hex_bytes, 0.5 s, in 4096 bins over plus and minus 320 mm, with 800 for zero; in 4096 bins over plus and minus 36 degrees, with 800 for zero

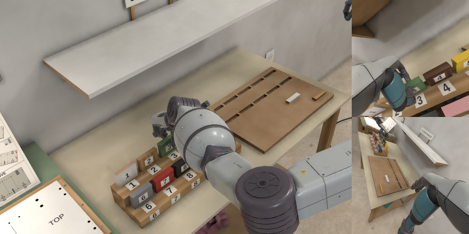R 740 743 1473, -1 100 0, -99 -1 13, 119, tips 21 -14 152, 30 130 154, 6 130 155. L -95 929 972, -2 100 1, 71 2 -70, 5, tips 25 -39 133, 27 -74 135, 9 -55 79. Base. Camera 1824, -4 64 77, 100 7 0

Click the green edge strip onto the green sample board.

80080080080080080000080080080080080080080080080080280085E800800800FFF7F98017FE804808800800800800800800800
